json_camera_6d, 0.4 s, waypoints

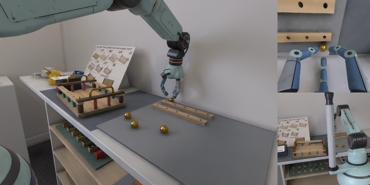R 163 6 779, -2 90 43, -30 -41 86, 33, tips 0 -25 146, 21 12 146, -21 12 146. Base. Camera 284, 3 -95 -30
{"arm": {"position": [0.163, 0.006, 0.779], "rotation": [-0.954, 0.110, -0.278, -0.299, -0.414, 0.860], "gripper": 0.033, "thumb": [0.000, -0.025, 0.146], "index": [0.021, 0.012, 0.146], "middle": [-0.021, 0.012, 0.146]}, "base": [0.000, 0.000, 0.000]}

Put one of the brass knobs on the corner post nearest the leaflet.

{"arm": {"position": [0.163, 0.020, 0.784], "rotation": [-0.954, 0.111, -0.278, -0.299, -0.414, 0.860], "gripper": 0.034, "thumb": [0.000, -0.025, 0.146], "index": [0.022, 0.012, 0.146], "middle": [-0.022, 0.012, 0.146]}, "base": [0.000, 0.000, 0.000]}
